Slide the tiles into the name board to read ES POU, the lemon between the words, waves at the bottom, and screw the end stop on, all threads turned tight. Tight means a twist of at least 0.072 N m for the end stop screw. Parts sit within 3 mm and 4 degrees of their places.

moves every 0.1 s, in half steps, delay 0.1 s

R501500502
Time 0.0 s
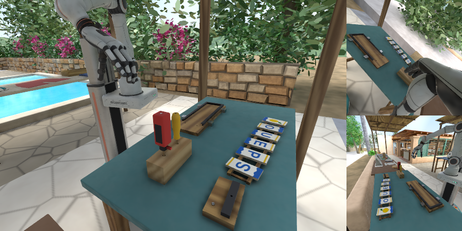C523 R440530423500600500595500469136t521485675i530648677m506649678r482650673l460647646e420444529

B505499500
B518496500
B533493500
B543491501
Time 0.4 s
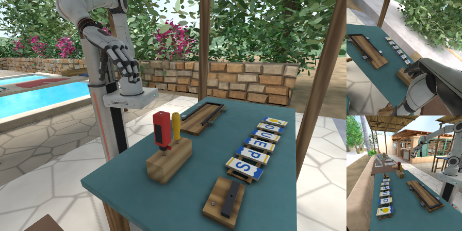C523 R446530420500600499595499469136t521484675i530648677m506649678r482650673l460647646e427444525

R506500498 B542492501
B532494500
B515497500
hold
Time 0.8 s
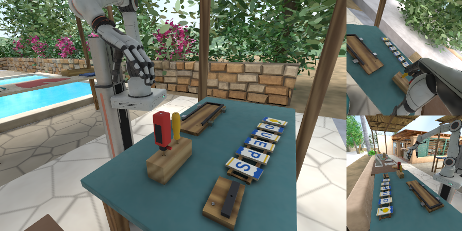C523 R460530412499600500595501469136t521484675i530649677m506649678r482650673l460647646e439444518

hold
hold
hold
hold
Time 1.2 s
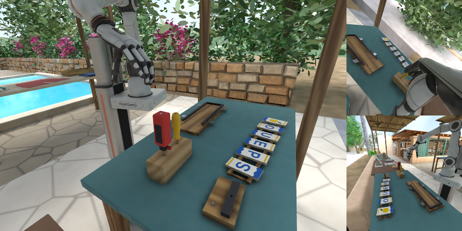C523 R458530413500600500595500469136t521484675i530648677m506649678r482650673l460647646e438444519

hold
hold
R528512499500502500500t500505501i500495501m500495500r500495500l500497502
R559524495500504500500
R584536490502506499500t500504501i500495501m500495500r500495500l500497502
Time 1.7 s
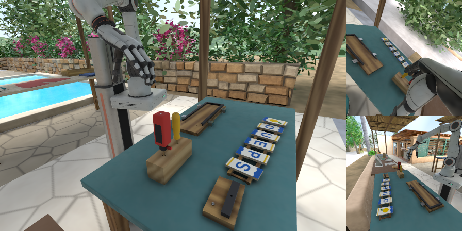C523 R462532412500600500595500468136t521487676i530645678m506647678r482647673l460646647e439444518

R599542488502508499500t500504501m500499500r500497500l500498501
R607546488501508497500t500509502i500496501m500499500
R605544489498508497500t500501500i500499500m500498500
R605544489498510497500
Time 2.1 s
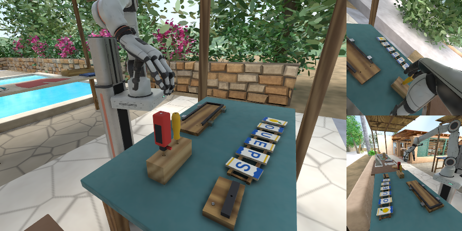C523 R483541409500600502593501463127t521494678i530641679m506644678r482643673l461641649e442445513

R606544491498510497500i500502499
R606544491498508497500
R605544489498508497500
R607544488499508496500
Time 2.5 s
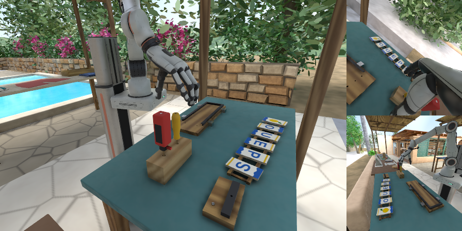C523 R505550407500600503590502457130t521491677i530642678m506642678r482643673l461640649e447447505

R605544489499508496500
R605544489497510495500
R605544489497510495500
R605544489499508496500
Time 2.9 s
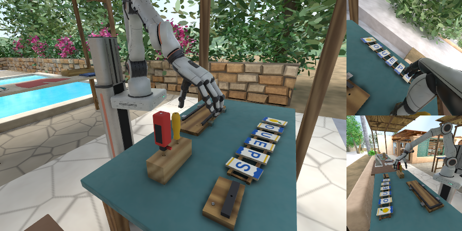C523 R528560404501600504587501451130t521491677i530642678m506642678r482643673l461640649e457452495

R605544489499508496500
R607546488498508497500
R605544489497510495500
R605542489498510494500
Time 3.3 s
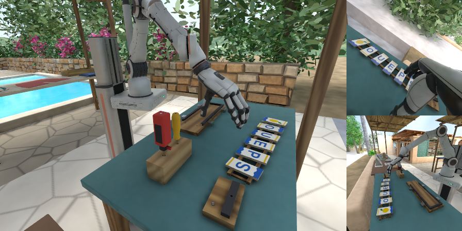C523 R551570400502600505584502446130t521491677i530642678m506642678r482643673l461640649e469460486

R605544489499508496500
R603546490498508497500
R599548491497508495500
R579546494497508495500
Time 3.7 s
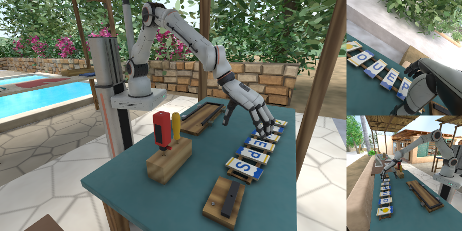C523 R573580398503600506580501441130t521491677i530642678m506642678r482643673l461640649e483472479

R556542495
R531526499
R510508501498502497500
hold
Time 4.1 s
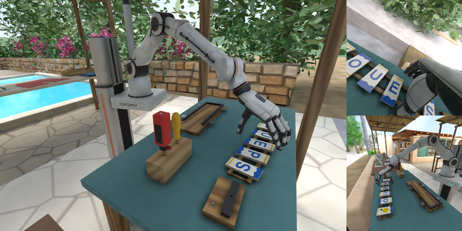C523 R583588396504600505579500438130t521491677i530642678m506642678r482643673l461640649e488478477

hold
hold
R498498501
R497496502
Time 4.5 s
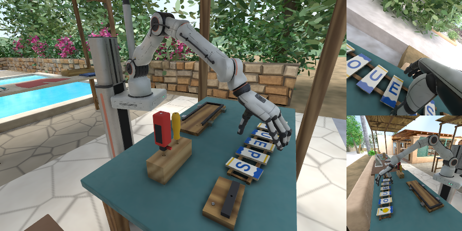C523 R583588396505600505578499438130t521491677i530642678m506642678r482643673l461640649e488478477

hold
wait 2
Rm500499500
Rt500498500i498502500m500479498r500489501l500499500
Rt500496499i495504499m501441477r500450491l502473507
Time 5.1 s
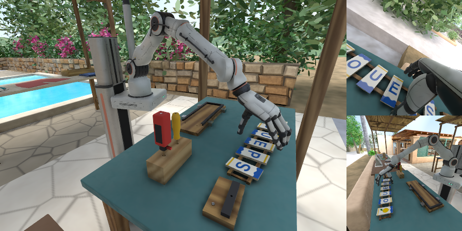C523 R583588396505600505578499438130t521491677i530642678m506641678r482643673l461640649e487477477

Rt500495499i493505499m502426444r502422460l508431492
Rt500495499i494504499m503447435r504430427l510418454
Rm502478452r503465434l505447431
Rl502484449
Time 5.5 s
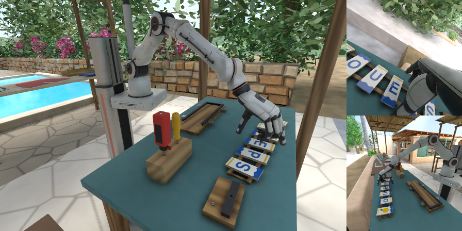C523 R583588396505600505578499438100t521485675i522649676m508564617r485558617l470558625e487477477

Rl500502476
Rr500500497
R499502503t500508501i499496501r500500498l501501495
R502524503t500510501i499494501
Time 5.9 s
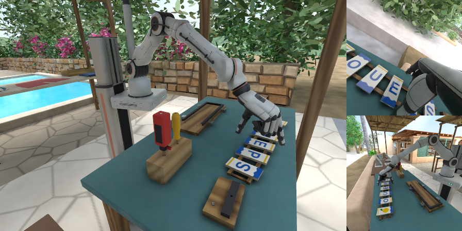C523 R583588396505600505578499438098t521484675i522646677m509561606r486557595l470555586e488477477

R505546504500498500500t500508501
R503550505i500499499
R499534503t500507501i501500500m500500498r500501498l500500499
R498516501t500501500i500506498m500500499r500501500l500501500
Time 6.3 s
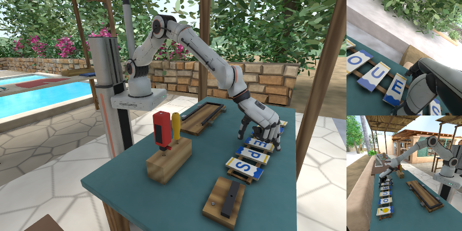C523 R584597397505600505579499439083t521494676i521634680m509561606r486557594l470555585e490482475

R498502501t500505501i500505499r500500499
Rt500508501i500498500m500500496r500500497l501501497
Rt500497500i500506498m500500501r500500501l500499500
Rt500499499r500500501
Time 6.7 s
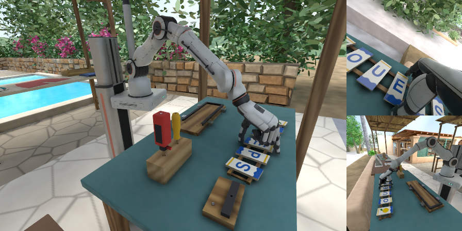C523 R584598397505600505579499439075t521501678i522633680m509562603r486557592l470556583e490482475

Rt500495499i500501498l500499502
Rt500498499i500491499
Ri500490500
Rt500502500i499500500
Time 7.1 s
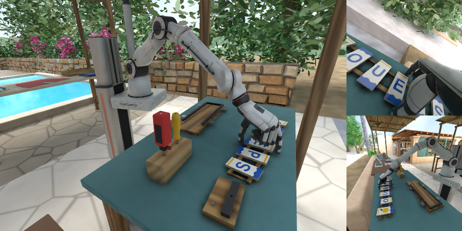C523 R584598397505600505579499439079t521496676i522631678m509561606r486557594l469555585e490482475

Rt500513501i500494501m500500498r500500498l501501499
Rt501525501i501482501m500500495r500500496l501501496
Rt501534500i502470500r500500496
Rt501532499i502469499m500500495r500500496l501501496
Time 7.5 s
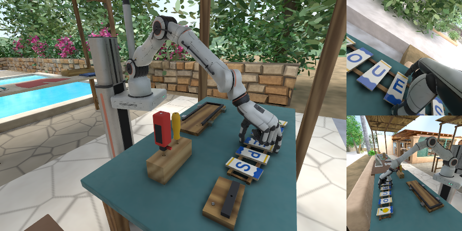C523 R584598397505600505579499439071t521503677i522629679m509562602r486557591l470556582e490482475

Rt501532499i501468499m500500495r500500496l501501496
R498494501i502468499r500501496
R497478502m500500496r500501496l500501497
R490460507m500500496r500501496l500501497
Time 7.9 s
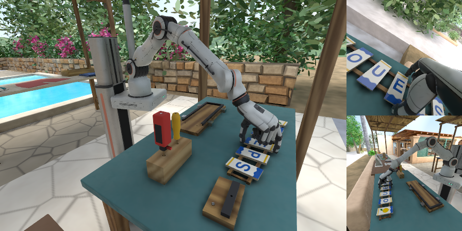C523 R584597397505600505579499439070t521504677i521629679m509562597r486557586l470557578e490481475

R466446525497496499500
R440448544496492501500t502532499m501500496r500501496l500501497
R422462556494492502500
R413482561495492503500m500501497r499501497l500501498
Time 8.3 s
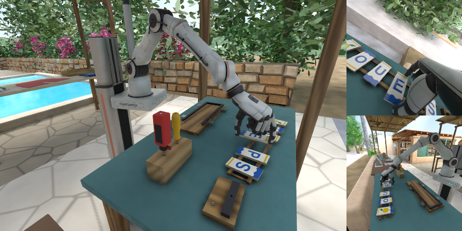C523 R575587403505600502581497441070t521504677i522629679m509562592r486558582l469559574e481468483

R407496563495490503500
R407498563497490502500m500502498r499502499
R407500563498494504500
R404500562498496504500
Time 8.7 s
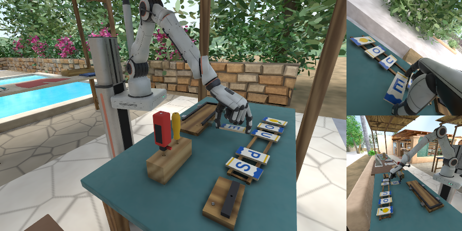C523 R556586416504600497584495446071t521504677i522629679m509563589r486559580l469559573e469456493

R404500562499496506500
R406500561499498506500
R404502562499500506500
R403502560500502507500
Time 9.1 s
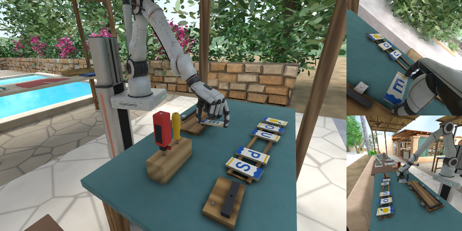C523 R536585429502600494585495447071t521504677i522629679m509564589r486560580l469559573e457448505

R405504559
R412508555502502506500
R438520540502502506500
R463528524
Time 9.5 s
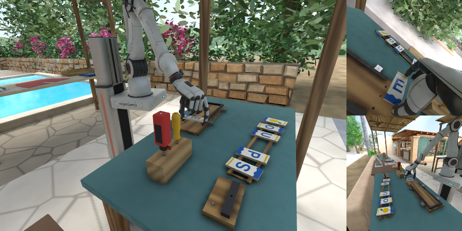C523 R517584440499600493584497446071t521504677i522629679m509564589r486560580l469559573e447445517

R485524510
hold
hold
hold
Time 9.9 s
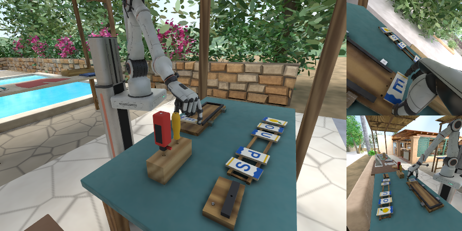C523 R514588442497600494584499446071t521504677i522629679m509564589r486560580l469559573e448445516

hold
hold
R500500500t503532499i501468499r500501499
hold
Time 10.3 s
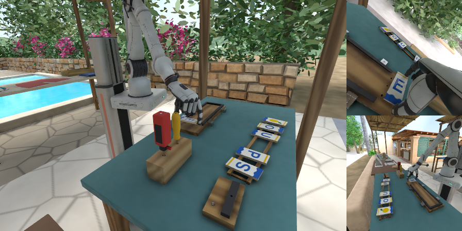C523 R514588442497600494584499446071t521504677i522629679m509564589r486560580l469559573e448445515

hold
R501500502
R496510505502500499500
R494520509503498498500
